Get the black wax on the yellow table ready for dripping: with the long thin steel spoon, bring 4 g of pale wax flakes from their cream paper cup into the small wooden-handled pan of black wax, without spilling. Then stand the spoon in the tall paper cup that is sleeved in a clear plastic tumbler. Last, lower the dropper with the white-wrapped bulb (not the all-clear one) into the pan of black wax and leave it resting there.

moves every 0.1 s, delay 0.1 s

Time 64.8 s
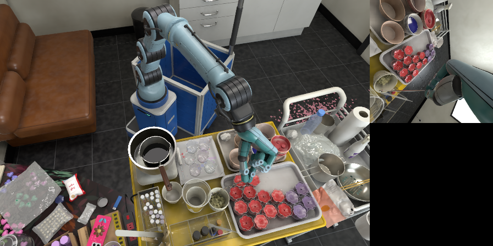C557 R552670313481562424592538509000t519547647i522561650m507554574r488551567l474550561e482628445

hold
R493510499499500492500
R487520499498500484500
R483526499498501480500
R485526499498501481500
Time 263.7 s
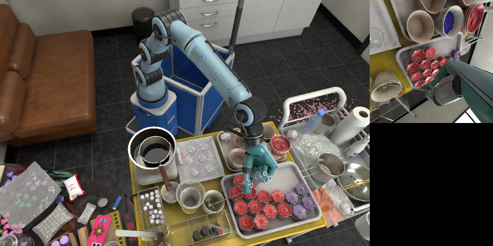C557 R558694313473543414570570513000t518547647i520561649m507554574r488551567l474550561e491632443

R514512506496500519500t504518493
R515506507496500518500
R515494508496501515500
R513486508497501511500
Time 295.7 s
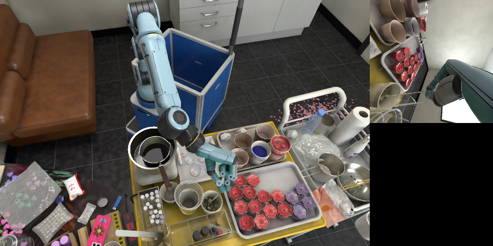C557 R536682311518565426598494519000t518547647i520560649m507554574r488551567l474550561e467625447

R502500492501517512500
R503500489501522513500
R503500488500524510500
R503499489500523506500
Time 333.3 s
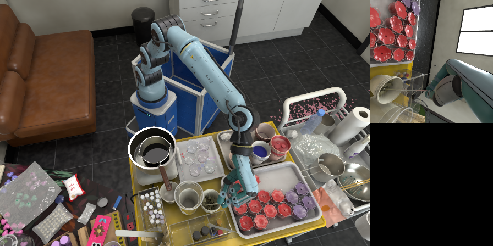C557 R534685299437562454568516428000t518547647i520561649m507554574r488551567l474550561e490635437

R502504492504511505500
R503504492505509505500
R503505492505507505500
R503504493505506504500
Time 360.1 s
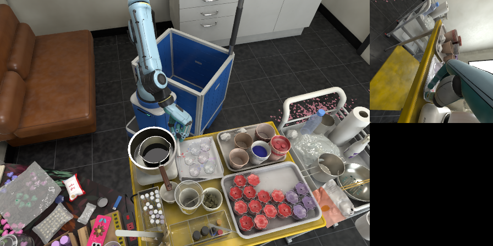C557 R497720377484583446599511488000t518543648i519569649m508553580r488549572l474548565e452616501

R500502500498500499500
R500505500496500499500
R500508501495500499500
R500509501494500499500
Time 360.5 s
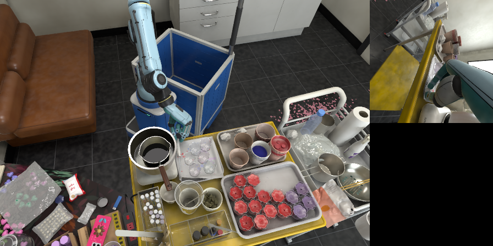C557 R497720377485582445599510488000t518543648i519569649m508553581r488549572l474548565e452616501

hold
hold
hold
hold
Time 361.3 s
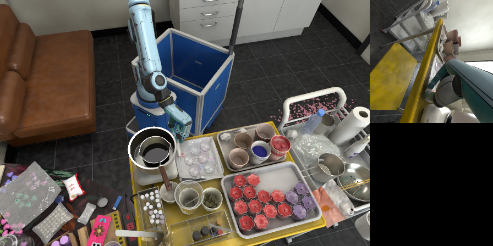C557 R497722377485579440599509488000t517543648i519569649m508553580r488549571l474548565e452616502

Rt500499500m500500501r500500501l500500501
Ri500501500
Rt500499500i500501500
Rt500498500i500502500
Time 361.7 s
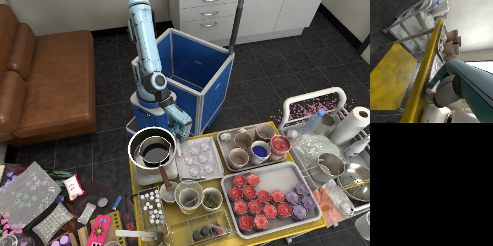C557 R497723377485579441599509488002t517542648i519570649m508553581r489549572l474548565e452616502

Rt500495500i499505500
Rt500496500
Rt501497500i500502500m500500503r500500502l500500502
Rl501498503
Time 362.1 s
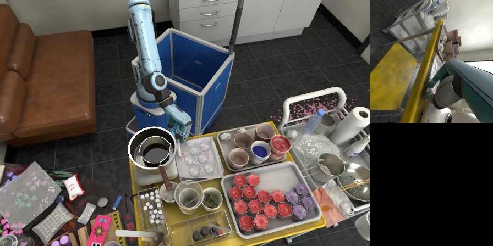C557 R497723377485579441599509488008t517538648i518574649m508553581r489549572l474548565e452616502

Rr500500502l501498503
Ri499500500m499500503r499500502l501499503
Rr499500502
Rm499500503r500500502
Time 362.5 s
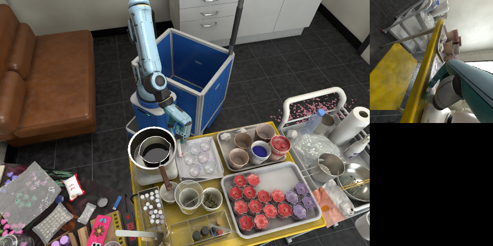C557 R497723377486579441599509488008t518537648i519575649m508552584r488549575l475546569e452616502

Rm500500502r500500502l500500501
Rm500500502r500499502
hold
R500501497500498499500r500499501
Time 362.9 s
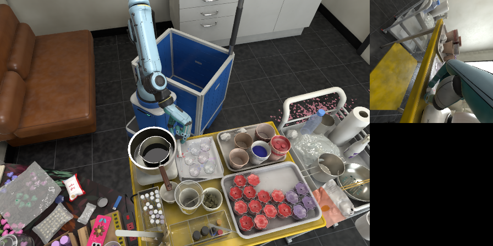C557 R497723377486579441599509488008t518537648i518575649m507552587r488549577l474546571e452616502

R501502494501497498500
R501502491501496497500
R501502490501495497500
R501502489501495497500
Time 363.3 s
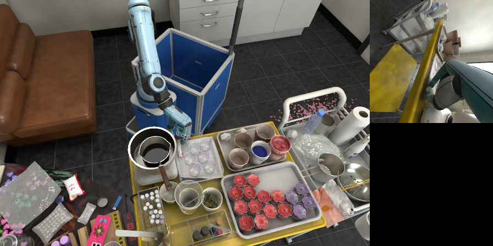C557 R498723376488580441599507490008t518537648i518575649m507552588r488548578l474546571e453617500

R502502490501495498500
R501501493
R501501496500498499500
hold
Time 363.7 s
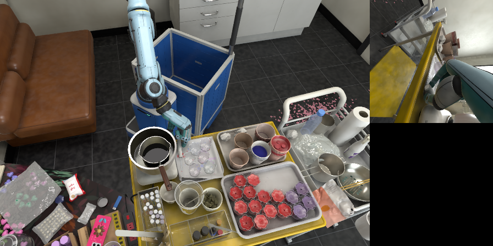C557 R498724372493581441600505496008t518537648i518575649m507552588r488548578l474546571e454617495

hold
hold
Rt500499500
Rt500502500i501496500
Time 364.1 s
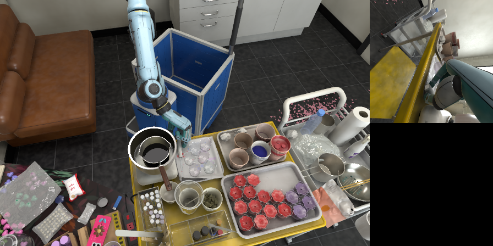C557 R499724372494581441600504496008t518537648i518575649m507552588r488548578l474546571e454617494

Rt500504500i501495500
Ri501494500
Rt499500500i500498500
Rt500505499i501493498m500500499r500500499l501500499
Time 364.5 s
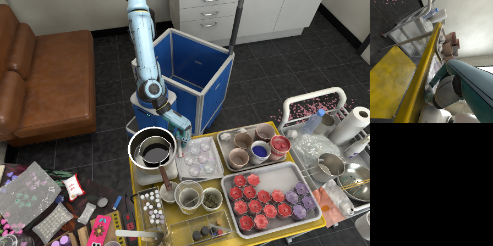C557 R499724372494581441600504496005t518539648i519572650m507552588r488548578l474546571e454617494

Rt500509498i501490497m500500496r500500496l501500497
hold
Rm500500496r500500496l501501497
Rm500500496r500500497l501501497
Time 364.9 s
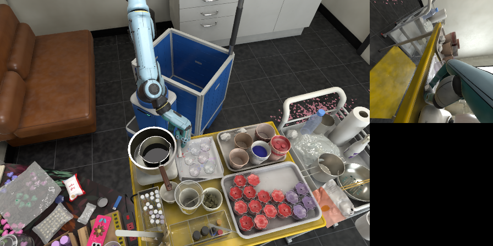C557 R499724372495581441600504496004t518539648i519570649m507552585r488548575l475546568e454617494

Rt501509497i502491497r500500497l501501497
Rm500500496r500501497l500501497
hold
R500499501m500500497r500501497l500501497
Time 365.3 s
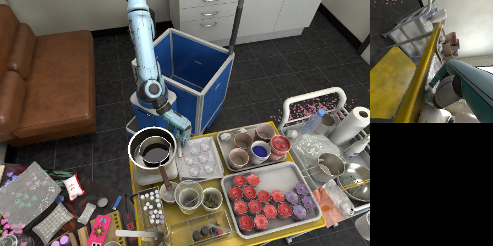C557 R499724372495581441600504496004t518540648i519570649m507553581r488548572l475548565e454617494

R499495504m500500497r500501497
R498490507501500500500
R498484509500500500500m500501497r499501498l500501499
R498479509499500500500
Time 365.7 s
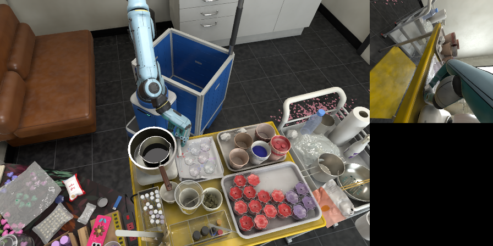C557 R498723373495581441600504496004t518540648i520570649m508553577r488549568l475548562e454617496

R499473509497500500500
R500472507497500499500r500502499
R501479505
hold
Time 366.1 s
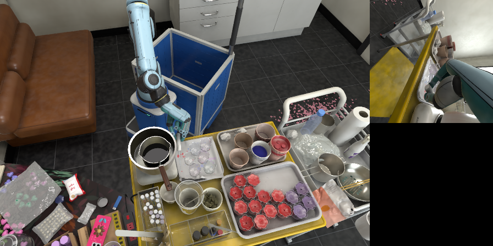C557 R498715376495579439600504496004t518540648i520570649m508554575r488550567l474549561e452617503

hold
hold
hold
R505478503502501501500
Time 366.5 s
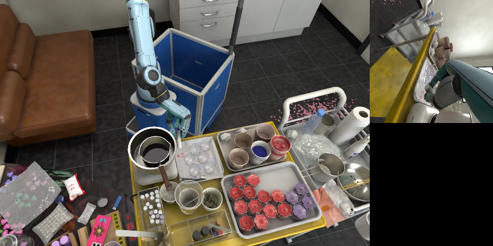C557 R498712376495579439600503496004t518540648i520570649m508554575r488551567l474549561e452617505

R510457506505501501500
R513439508507502501500
R512433507510503501500
R508431505512504501500
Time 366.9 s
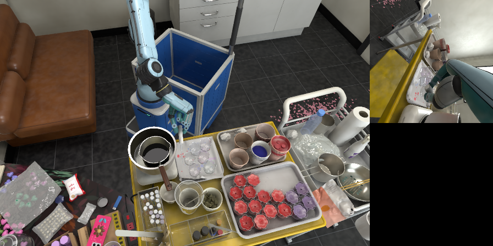C557 R501702378494581442600504496004t518540648i520570649m508554575r488551567l474549561e451616509

R503430502514505502500
R495431500516505502500
R486434497518505502500
R476441493519506502500
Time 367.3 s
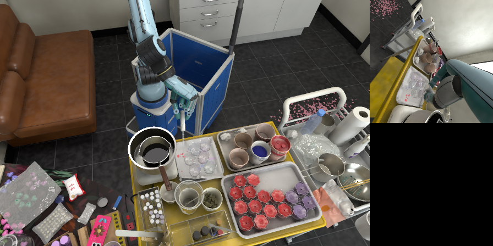C557 R502680379491588454599506492004t518540648i520570649m508554575r488551567l474549561e450616509

R468450488521507503500
R462463484523507503500
R459477480524506503500
R462493474524505502500
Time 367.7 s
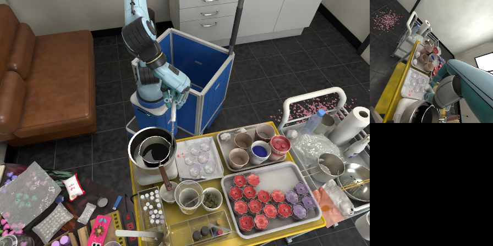C557 R493663377486596475599511487004t518540648i520570649m508554575r488551567l474549561e454614498

R469507468524503502500
R479520465522502501500
R487529465518500501500
R493533471
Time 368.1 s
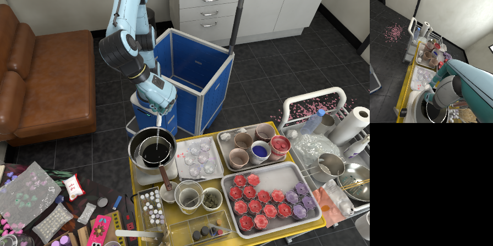C557 R483662370484599501598516486004t518540648i520570649m508554575r488551567l474549561e455616476

R496534478
R498530485500500500500
R499527489498500500500
R499523492497500500500
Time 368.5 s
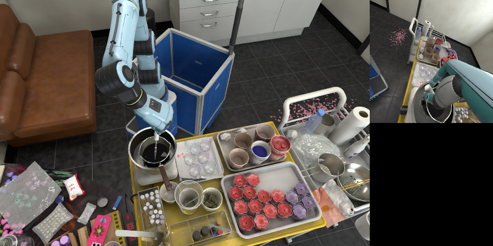C557 R481673362483598510598518488004t518540648i520570649m508554575r488551567l474549561e455618464

R499518494496500500500
R499511497
hold
hold
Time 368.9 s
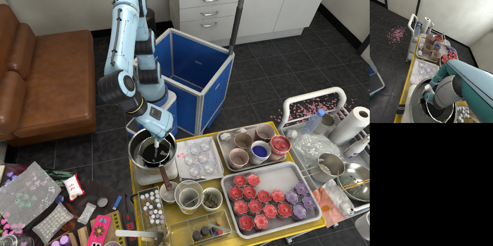C557 R481679360483598507598517488004t518540648i520570649m508554575r488551567l474549561e455618463

hold
hold
hold
hold
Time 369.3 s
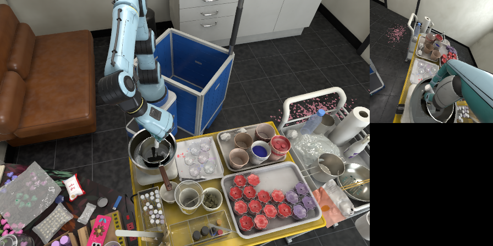C557 R480680359483598506598517487004t518540648i520570649m508554575r488551567l474549561e455618464

R500502499
R500504498
hold
hold
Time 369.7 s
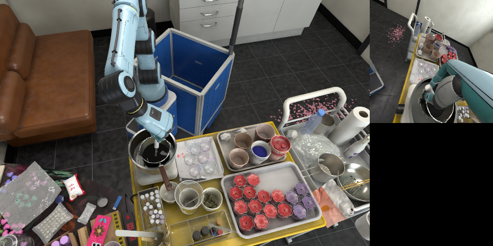C557 R480680359483598506598517487004t518540648i520570649m508554575r488551567l474549561e455618464

hold
hold
hold
hold
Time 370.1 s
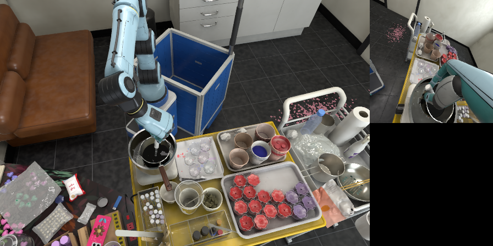C557 R481680359483598506598517487004t518540648i520569649m508554575r488551567l474549561e455618463

Ri500492498
Rt500504499i500496499
Rt500499500i501500500
Ri501501500
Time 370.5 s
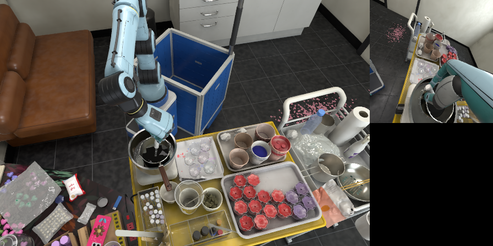C557 R481680359483598506598517487004t518539648i519569649m508554575r488551567l474549561e455618463

Ri500501500
Rt500499500i499501500
R500500500t500498500i499502500
Rt500495500i499506500m500500501r500499501l500500501
